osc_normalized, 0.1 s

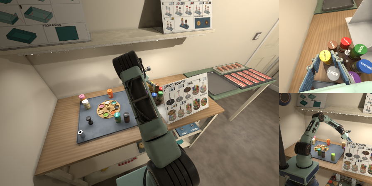R 680 -250 990, 16 -62 -76, -97 -26 0, 42. Base. Head -20 43. Camera -2 106 1577, 69 -25 -68, -35 -94 0

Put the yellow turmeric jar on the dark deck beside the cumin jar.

[0.001, -0.001, -0.022, 0.000, 0.000, 0.000, 0.52, 0.000, 0.000, 0.000, 0.000, 0.000]
